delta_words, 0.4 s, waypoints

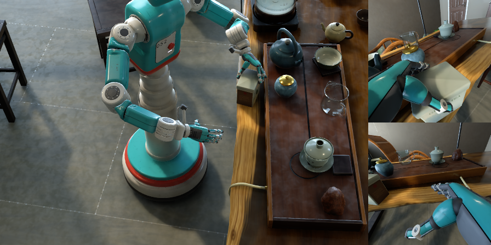R 21 1422 1124, 46 54 70, 83 0 -56, 63, tips 10 -15 77, 13 75 80, 3 77 79, -8 78 76, -19 76 62. L 165 1418 1321, -19 74 -64, -92 9 38, 63, tips 10 12 79, 14 -70 82, 2 -63 83, -8 -62 80, -19 -75 62. Camera 1507, -3 78 63, 100 4 0

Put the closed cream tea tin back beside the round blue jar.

R right 0t500499500i501502498m500500500r500500500l500500500 L right 0 tipaway 0 close 17t500482503i500511503m500506500r500504500l500500500
